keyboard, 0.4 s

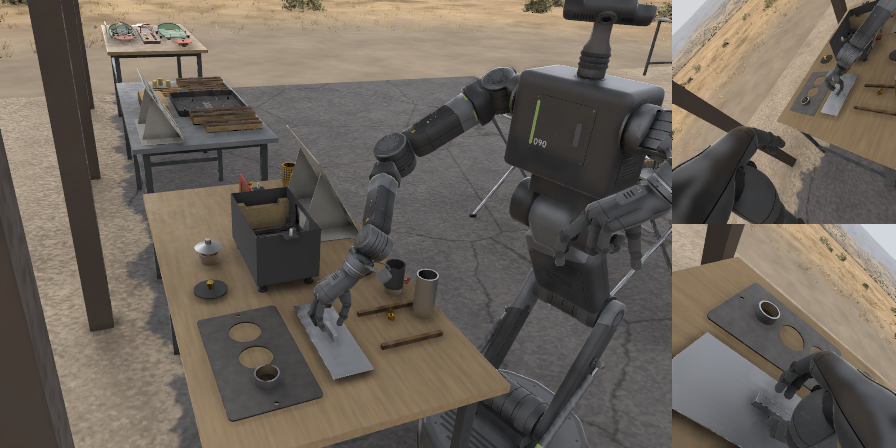R 25 829 1102, 0 100 0, -93 0 -38, 28, tips 15 25 124, 23 68 126, 6 69 125, -10 40 66, -22 39 60. L 439 439 774, 0 100 0, 99 0 -14, 96, tips 15 12 123, 24 -105 124, 6 -106 125, -10 -40 67, -22 -39 60. Base. Camera 883, 2 45 89, 100 -4 0

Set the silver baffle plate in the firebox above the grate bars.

R> f18 w1 x1
